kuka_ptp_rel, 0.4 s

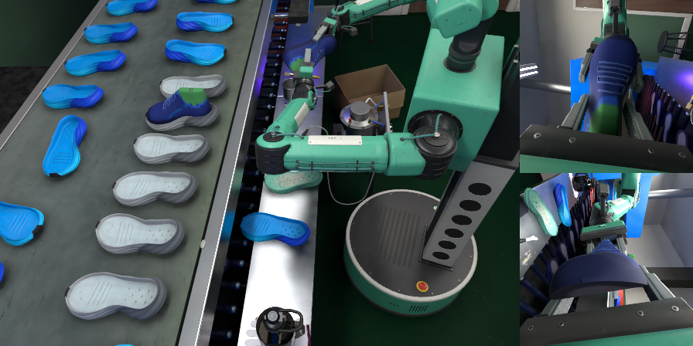R joints 86 77 -97 112 -2 43 -17, 534 -237 1042, 19 98 -8, -12 11 99, 92. L joints 91 20 -110 107 -72 -30 -117, 545 -178 1040, 24 -96 15, 12 -13 -98, 54. Torso joints 572. Base. Camera 151 981 1920, 32 -53 -78, -92 -38 -11

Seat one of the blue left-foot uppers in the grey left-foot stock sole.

R: PTP_REL {A1 0.18, A2 0.13, A3 -0.02, A4 -0.33, A5 -0.36, A6 0.51, A7 0.47}
R: GRIP(110.0)
L: PTP_REL {A1 -0.04, A2 0.19, A3 -0.02, A4 0.02, A5 -0.34, A6 0.05, A7 0.27}
L: GRIP(43.9)
